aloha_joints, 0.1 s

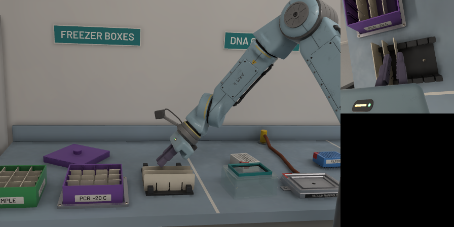R joints -10 40 23 108 54 31 53, 500 358 69, 0 69 -72, 100 0 0, 14. Torso joints 523. Camera -440 487 419, 96 -15 -23, -15 -99 4
[-0.182, 0.693, 0.405, 1.881, 0.944, 0.547, 0.933, 0.19, 0.523]

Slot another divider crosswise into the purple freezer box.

[-0.168, 0.726, 0.428, 1.894, 0.991, 0.505, 0.888, 0.19, 0.523]
